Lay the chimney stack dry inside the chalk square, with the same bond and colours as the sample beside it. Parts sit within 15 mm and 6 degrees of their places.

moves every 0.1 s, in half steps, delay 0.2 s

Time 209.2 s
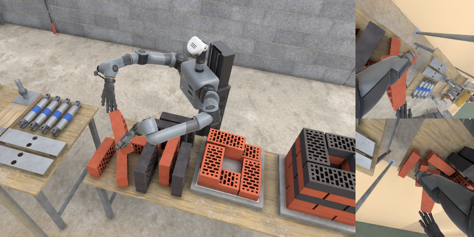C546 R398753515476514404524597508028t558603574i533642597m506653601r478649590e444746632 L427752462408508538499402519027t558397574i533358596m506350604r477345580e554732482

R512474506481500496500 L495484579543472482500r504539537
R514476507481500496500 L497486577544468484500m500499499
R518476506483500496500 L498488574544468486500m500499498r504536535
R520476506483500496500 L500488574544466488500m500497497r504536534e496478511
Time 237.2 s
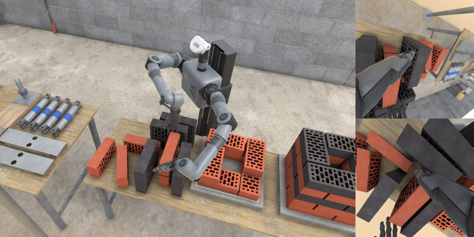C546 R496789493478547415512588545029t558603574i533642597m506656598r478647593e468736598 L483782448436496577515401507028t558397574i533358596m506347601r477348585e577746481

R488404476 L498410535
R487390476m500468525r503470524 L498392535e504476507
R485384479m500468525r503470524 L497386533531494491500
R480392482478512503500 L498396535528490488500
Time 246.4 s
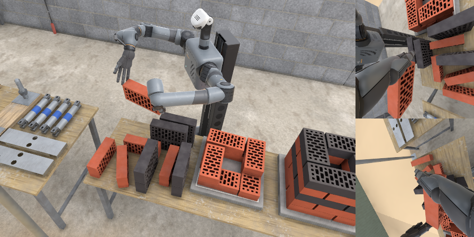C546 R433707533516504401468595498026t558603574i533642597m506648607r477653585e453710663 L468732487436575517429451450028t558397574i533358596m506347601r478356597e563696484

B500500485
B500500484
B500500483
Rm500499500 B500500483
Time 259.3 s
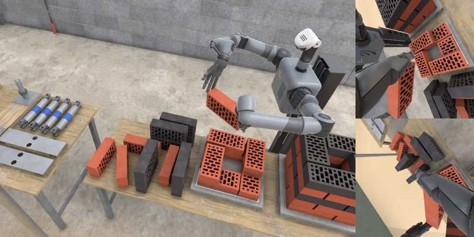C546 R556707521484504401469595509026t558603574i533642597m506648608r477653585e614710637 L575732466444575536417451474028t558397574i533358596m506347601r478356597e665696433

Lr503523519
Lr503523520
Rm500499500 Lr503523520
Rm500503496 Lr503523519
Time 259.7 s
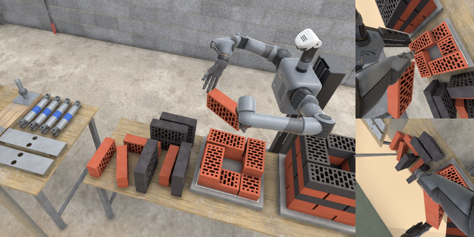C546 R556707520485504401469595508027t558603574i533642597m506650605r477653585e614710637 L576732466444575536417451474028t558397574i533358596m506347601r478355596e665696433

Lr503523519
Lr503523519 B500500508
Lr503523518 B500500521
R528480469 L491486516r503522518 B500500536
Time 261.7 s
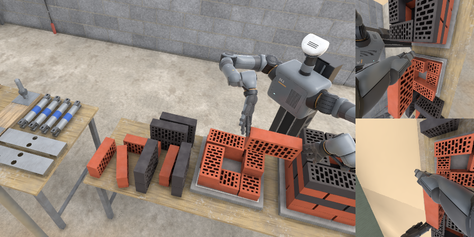C546 R601707444543504410470595490026t558603574i533642597m506650606r477653585e583710574 L647732410433575499446451432028t558397574i533358596m506347601r478355596e740696434

Lr503522519
L484486510r503523519
Lr503523519
Lr503523520
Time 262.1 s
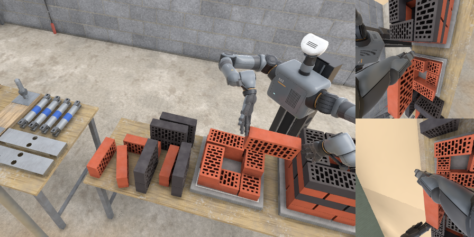C546 R600707445542504409469595490026t558603574i533642597m506650606r477653585e583710574 L647732410434575499446451432028t558397574i533358596m506347601r478355596e739696434

Lr503523519
Lr503523519
Lr503523519
Rm500499500 Lr503523519
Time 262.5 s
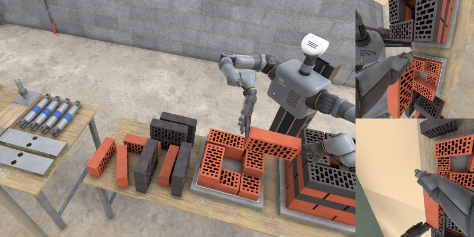C546 R600707445542504410469595490026t558603574i533642597m506650606r477653585e583710574 L647733410434575499446451432028t558397574i533358596m506347601r478356597e739696434

R539482491m500503496 Lr503523519
R541496491m500504495 L482498510509474504500r503523519
R543516490492500473500 L484514510509472504500r503523519
R543540490492498473500 L483536508507472505500r503523519
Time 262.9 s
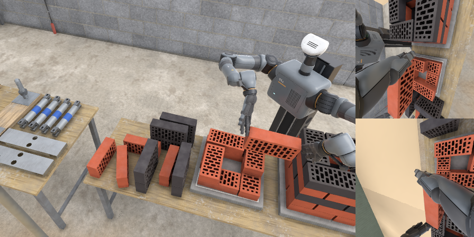C546 R600708445542504410469594490026t558603574i533642597m506649607r477653584e583710574 L647734410434575499446451432028t558397574i533358596m506347601r478356597e740697434

R544558488 L481554506507472505500r503523519
R542570488490500474500 L479566507r503523519
R541572489m500499500 L477572509r503523519
R541572491m500503496 L477576509r503523519
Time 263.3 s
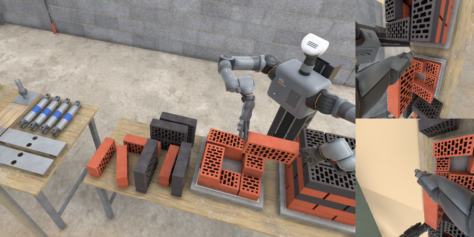C546 R601724444545505411469594489027t558603574i533642597m506650605r477653584e582718576 L647747410434575498447451431028t558397574i533358596m506347601r478355597e741699434

R541570491 L476574510507472505500r503524519
R541572489491504471500m500505494 L476574510r503524519
R541572489m500504494 L476572510r503524520
R541572489m500503496 L473574508510472506500r503523519
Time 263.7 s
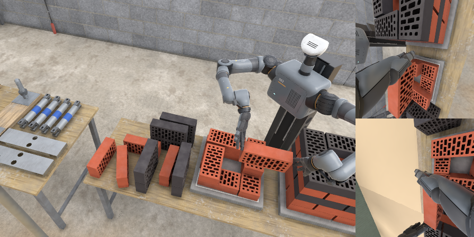C546 R601744445546505411469594489027t558603574i533642597m506650605r477654583e582727577 L647767410434575497447451431028t558397574i533358596m506347601r478356597e740701433

R540572487m500499500 L473574508r503523519
R542572486 L473574508r503524520e473506488
R542572486491506471500m500503496 L471572509r503524520
R542568486m500505494 L469566507r504524520
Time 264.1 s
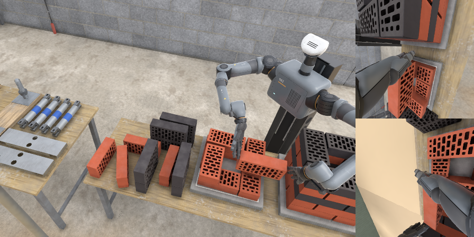C546 R601763444546505411469594489026t558603574i533642597m506649607r477654583e583737578 L647787410434575498447451430028t558397574i533358596m506347601r478355596e736703430

R542562488m500505493 L469562509r504525520
R542548488 L469548509507472505500r504525520
R542532488m500500499 L471530509r504525520
R541516489r504463535 L469512509r504524519
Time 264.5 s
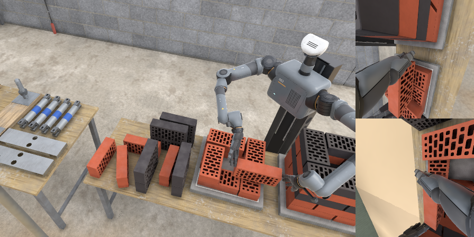C546 R601779445545505411469594489027t558603574i533642597m506651605r477654583e585746578 L647803410434575498447451431028t558397574i533358596m506347601r478356597e730707427

R539504491m500499500 L471502509507474505500r503524519
R538498494m500504494 L471496509505474505500r503523519
R536498494490502474500m500505493r504463534 L471492509r503523518
R533496493492502475500m500506492 L471490509r503522518
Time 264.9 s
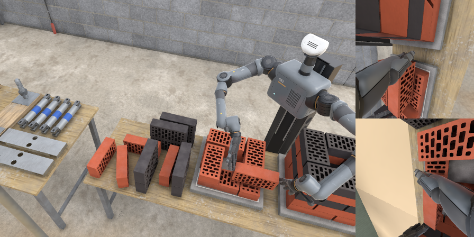C546 R600786445545504411469595489026t558603574i533642597m506648607r477653584e586750579 L647809410434575497447450431028t558397574i533358596m506347601r478357598e728708426

R534494488m500501498 L471490507508476506500r503521517
R533492480 L469490497r503520516
R530490471490502476500m500499500 L465488489r503520516
R529488457m500504495 L463488480r503520516
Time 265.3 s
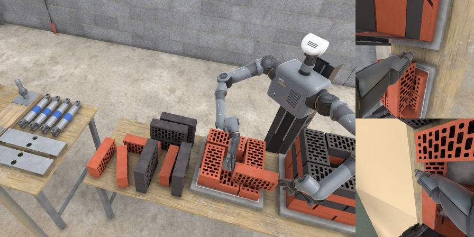C546 R600788446545505411470595490027t558603574i533642597m506650605r477651587e587751579 L647811409433574496448450431028t558397574i533358596m506347601r478358599e727709426

R529488446 L459488470r503519516
R529490438 L457492464r503519516
R530492434 L455496463r503519516
R533494429m500499500r504466528 L454500461r503519516
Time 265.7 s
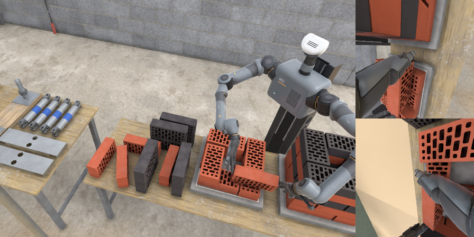C546 R598788440545505411470595490026t558603574i533642597m506649606r478649590e589751571 L646811403434575496448451430028t558397574i533358596m506347601r478356598e723711425

R535498427488502474500m500503496 L452504460506476507500r503520516
R535504427 L452508460r503520517
R537508426 L452512461r503522519
R538512430 L453514465r503523520
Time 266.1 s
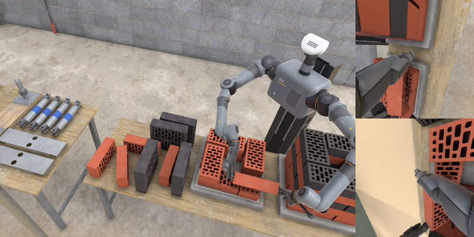C546 R595789427545505411469595490026t558603574i533642597m506649607r478649590e594753559 L642814392434575498448452430028t558397574i533358596m506347601r478353594e716717423

R539514438 L455518471r504523520
R542512450 L457514481506474507500r504524521
R543508462m500499500 L459508491r504524521
R546500475m500503496 L459498499r504525522
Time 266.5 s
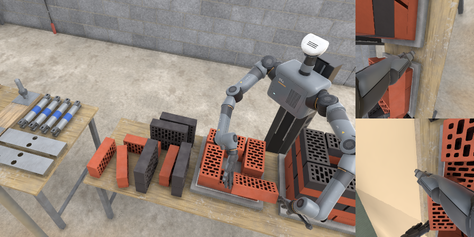C546 R593795417546505411469594489026t558603574i533642597m506650606r478649590e603755547 L641821385434575498448452430028t558397574i533358596m506347601r478353593e709724423

Rm500504495 Lr504525522
Lr504526522
R550488487493502469500 L461486511r504527523
R548490487m500499500 Lr504527523
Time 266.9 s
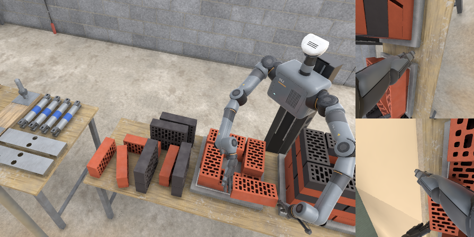C546 R593796415545504411468594488026t558603574i533642597m506650606r478649591e605756545 L641822383434575498448452430028t558397574i533358596m506347601r478353593e707726423

Rm500503496 Lr504528523
Rm500499500r503469526 Lr504528523
Rm500505494r503469526 Lr504529524
Lr504529524
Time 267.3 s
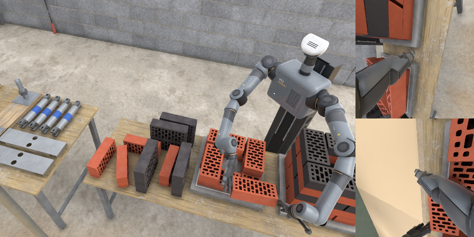C546 R592796415545503411468594488026t558603574i533642597m506648607r478648592e606756545 L641822383434575499447452430028t558397574i533358596m506347601r478353594e707727423

R553490488 Lr504529524
R553490488r503468526 Lr504530524
Lr504530524
R553490490 Lr504529523
R555492498495502468500m500499500 L461490519502474508500r504529523
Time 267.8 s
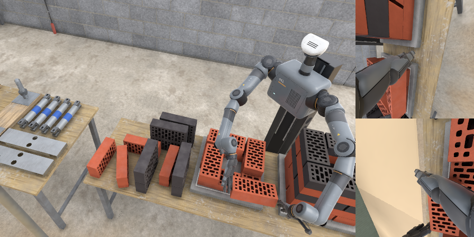C546 R592796415545504411468594487026t558603574i533642597m506650606r478648592e606756545 L641822383434575499447452430028t558397574i533358596m506347601r478355595e707727423

R557494508m500503496 L463494527502476508500r504529522e506486499
R558496522495504468500 L466496538r504529522e510480498
R558500532495506468500 L468500548502478508500r504528521
R562502539 L470504556r504526520
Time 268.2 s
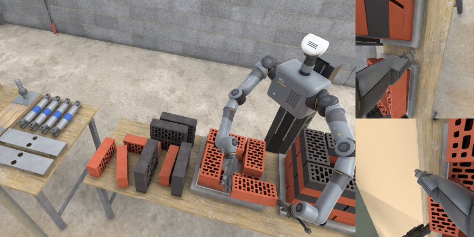C546 R593797418544504410467593487026t558603574i533642597m506648607r478648592e602757550 L641823385434575499446452430028t558397574i533358596m506347601r478357598e708724423

R564504539496504466500 L470504558504478507500r503523517
R564502537496504466500r503468526 L471502556504480507500r503522516
R560500532495504468500m500499500 L472500549502478508500r503523516
R554502521495504470500m500503496 L472502539502478508500r503523516
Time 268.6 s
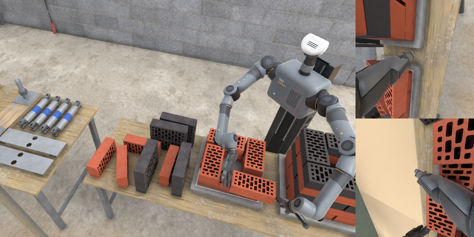C546 R595800429541504409466593489026t558603574i533642597m506650606r478648592e596758562 L643826394434575501444452432028t558397574i533358596m506347601r479361603e712722423

R543504511m500504495 L473500525502478508500r503522515
R539504500494502475500 L475502518501480506500r503521515
R533502493 L480502513501482506500r503519514
R518506498496500480500r503469524 L494506512501488504500r503518513
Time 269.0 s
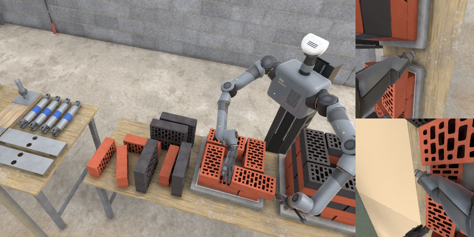C546 R596803434540504408467594490026t558603574i533642597m506649606r478647593e594759567 L644828398434575501444451433028t558397574i533358596m506347601r479362603e713722423

R503510505497500486500m500499500 L512510508500492502500r503516511
R492506508496502491500m500503496 L520512506499498504500r502513509
R485498507496502493500r502477514 L522506505497504507500r502508505
R491488504497502495500r502482510 L513498511496512511500r501501501
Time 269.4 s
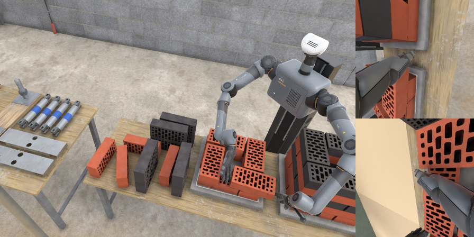C546 R593806437541506409465593491026t558603574i533642597m506648607r479632608e595760568 L646829400434575503442452434028t558397574i533358596m506347601r480372611e715722423

R498480502r501491505 L498490519497520515500r499489492
R502474500r500497502 L490484527500526518500r499484488
R504472499m500499500r500503499 L490484529502530518500r499486488
R504472499m500503496r499506497 L492484528502532518500r499491491
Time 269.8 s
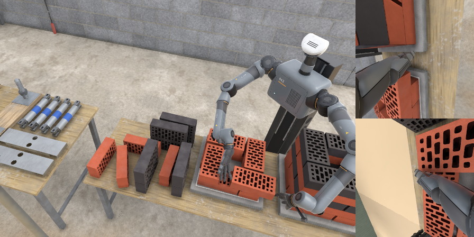C546 R591803438540504408466593490027t558603574i533642597m506650606r481619617e593759570 L647827405428568513438445444028t558397574i533358596m506347601r479367608e719721423

R502474500r498517488 L492482530500532520500r499493493
R500474500r498518486 L491482533500532520500
R497474503r498514488 L493482534500532518500
R498474502r499510491 L493482534500530518500
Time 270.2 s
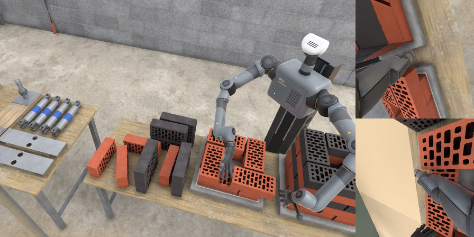C546 R592797437540504408467594489026t558603574i533642597m506649606r480629611e591756570 L645824411424558529435437457028t558397574i533358596m506347601r478357598e721721424

R500476500r499507493 L495482532500530518500
R500480500 L494486528501524514500
R500486500m500499500 L489490523502516510500e494498499
R500494500m500503496 L473492518502506508500e487496499
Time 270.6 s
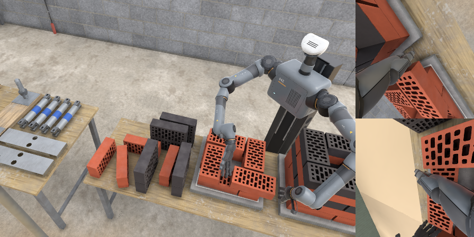C546 R591792437540504408467594489026t558603574i533642597m506650606r478643599e590753571 L644820419425547547437428472028t558397574i533358596m506347601r478355597e723721424

R500498500m500504495 L462494515501500506500
R500498500 L454496514501496504500
R500494498 L446498514
R500494498 L433496519501498504500i500501502r500501501
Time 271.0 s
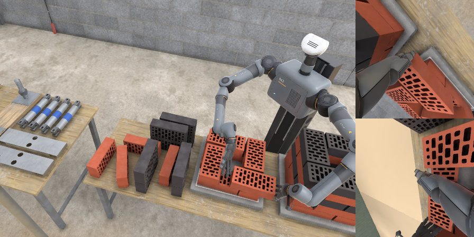C546 R591791437540504408467594489026t558603574i533642597m506649606r478644597e589753571 L638818423425543550439425474029t558397574i533356595m506346600r478355596e719721424

R496496499m500499500 L421496522i500502503m500503504
R492496500m500503496 L421496522i500503504m500504505r500504505
R492496500m500499500 L421496524m500508510r501507509
R492496502m500505494 L445498519502496508500i499507509m500509511r501508510
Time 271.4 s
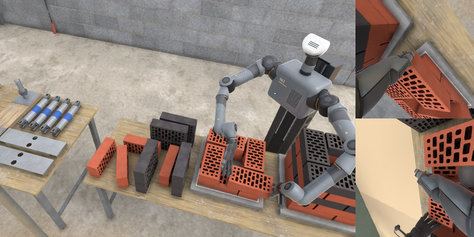C546 R592790437540504408467594489026t558603574i533642597m506648607r478644597e589752570 L629818425427546551437427475035t558397574i534351588m506341593r477349588e711724423

L477498507501498504500i499507509m500509512r501509511
R500498500 L502498500501498504500i499508510m500510512r501511513
R502500498 L515500493501498504500i499507509r501510512
R502500498m500499500 L513500493i499508509m500506506
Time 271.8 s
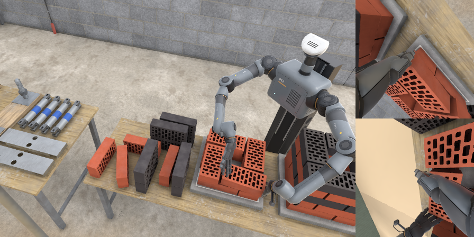C546 R591789437540504408467594489026t558603574i533642597m506650606r478644597e589752570 L623819427428546552436427476030t558397574i534356594m506345600r478354594e708724423

Rm500503496 L505500497m500505504r501505506
R500500500 Li500500501m500502502r500503503
R502500498 Lm500502502r500504503
L498498500500498500500i500500499r500501501
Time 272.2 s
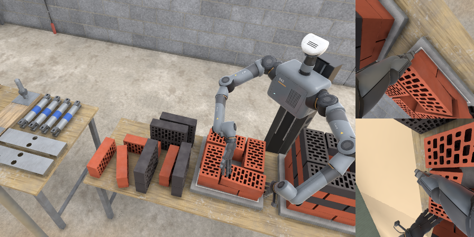C546 R591789437540504408467594489026t558603574i533642597m506648607r478644597e589752570 L625819426427545552437426476024t558397574i533361601m506352606r479360601e709724423

Li500498497m500500501r500502501
Li500497496m500499499r500501500
R498500502m500499500 Lm500499499r500501500
Rm500503496 L498500502m500497496r500498498
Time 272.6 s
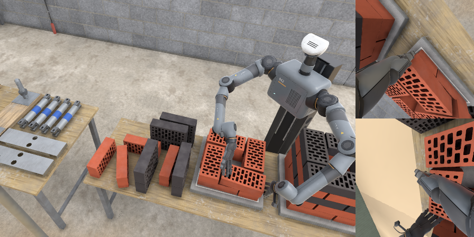C546 R591789436540504408467594489026t558603574i533642597m506650606r478644597e589752570 L625819426427545551437426476025t558397574i533359598m506351606r479360601e710724423

R498502502 L504500499m500496496r500497498
R500506502 L512502497
R500508500 L516502497r500498498
R500508500 L510500498500500502500
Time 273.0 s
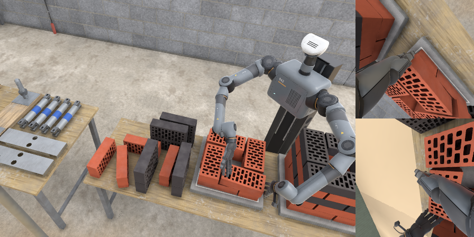C546 R591789437540503408467594489026t558603574i533642597m506649606r478644597e589752570 L626819425427545551437426475028t558397574i533358597m506347602r478357599e711724423

R500506500 L496498501500498502500r500499498
R500502500m500499500 L477498507501496504500r500499499
R500496500m500503496 L466496512
R500492500m500504495 L470498511500498502500
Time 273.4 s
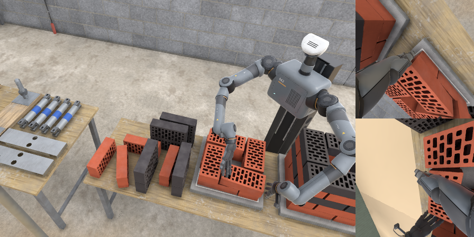C546 R591791436540503408467594489026t558603574i533642597m506650606r478644597e590753570 L626819425426544550438426474028t558397574i533358597m506347602r478357597e711724423

R500490500 L481498506m500499499
R498492502 L493498504500500502500
R497496503 L508500498500500500500i500502503m500501501r500504504
Rm500499500 L521502493500502498500i500503503r500504504
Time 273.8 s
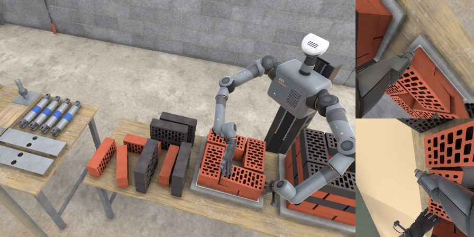C546 R592789436540504408467594489026t558603574i533642597m506650606r478644597e589752570 L622818427425544550439425474030t558397574i534356594m506344599r478353594e709725423

Rm500503496 L525504492500502498500i500502502r500503504
Li500501500m500501501r500499500
R502500498 L508500498i500499499r500499499
hold
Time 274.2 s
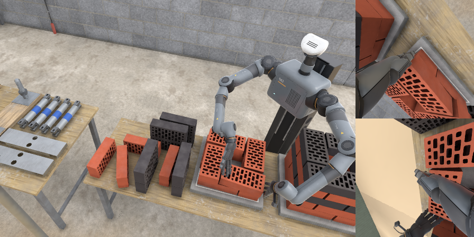C546 R591789437540504408467594489026t558603574i533642597m506648607r478644597e589752570 L625819426427545551437426475028t558397574i533359598m506346600r478357598e711725423

Lm500501501
R500498502 L498494500
R502496502m500499500 L500480500e502482500
R500494500m500503496 L500464500
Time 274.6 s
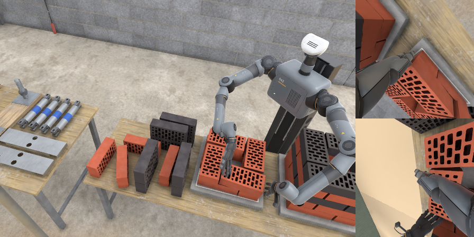C546 R591789436540503408467594489026t558603574i533642597m506650606r478644597e589752570 L626819425427545551437426475028t558397574i533357597m506347601r478356597e711724423

R500494500 L500448502
R501494506 L500444502
R505494513502500498500 L500446500
R512496526505500495500 L500456500
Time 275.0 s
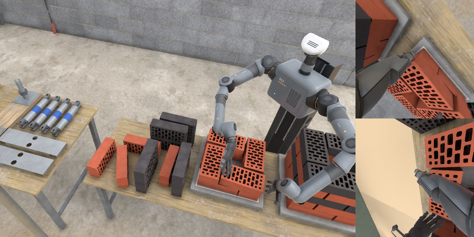C546 R591788437540503408467594489026t558603574i533642597m506649606r478644597e589751570 L626809425427545551437426475028t558397574i533357597m506347602r478356597e714718423

R521498547506502492500 L500474500
R527500566508502492500 L498488502
R531502575512502489500m500499500
R532504579512502489500m500503496 L500498500
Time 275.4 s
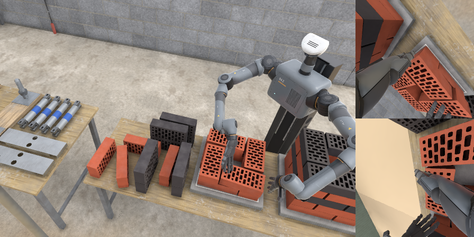C546 R594787444539505408471596493026t558603574i533642597m506650606r478644597e586748579 L626802425427545551437426475028t558397574i533357597m506347602r478356597e716715424

R532504579512502489500m500504495
R529508567510500492500
R524518552509500494500
R516528533505500495500
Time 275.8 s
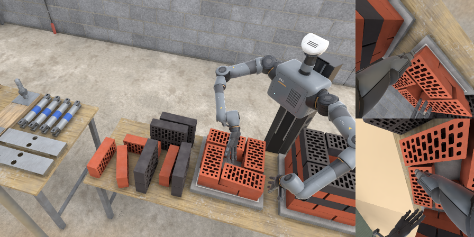C546 R601788461537510408479598502026t558603574i533642597m506649606r478644597e584743592 L626802425427545551437426475028t558397574i533357597m506347602r478356597e716715424

R505536515m500499500
R501540504m500503496e504516499 L500500500
R500542500
R500542498
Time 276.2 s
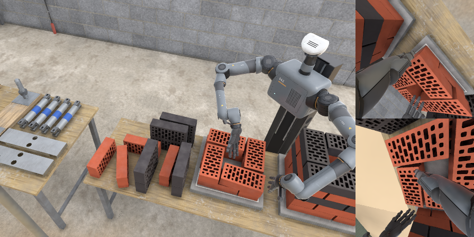C546 R603795467537512408482598506026t558603574i533642597m506648607r478644597e584745595 L626802425427545551437426475028t558397574i533357597m506347602r478356597e716715424

R500542500
R500538500
R500532498m500499500
R496522493m500503496
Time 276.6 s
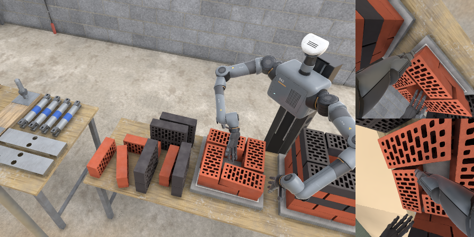C546 R604804467538512408482598505026t558603574i533642597m506650606r478644597e586750594 L626802425427545551437426475028t558397574i533357597m506347602r478356597e716715424

R492510483
R490502476
R490500472
R493500477
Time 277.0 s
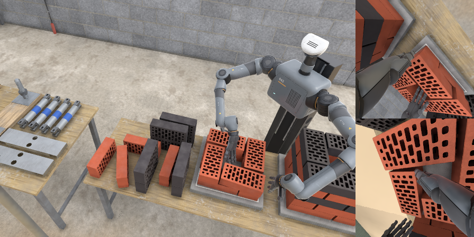C546 R602808464538512408482598505026t558603574i533642597m506649606r478644597e587753590 L626802425427545551437426475028t558397574i533357597m506347602r478356597e716715424

R495498489m500499500
R500500500m500503496
R502500510i500498502m500504495
R505500513i500498502
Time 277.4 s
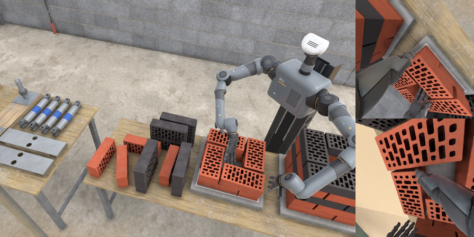C546 R602808462537513408482598507026t558603574i533644595m506648608r478644597e587753588 L626802426427545551437426475028t558397574i533357597m506347602r478356597e716715424

Ri500499501
R503498505
Ri500501500m500499500
R500500500m500503496
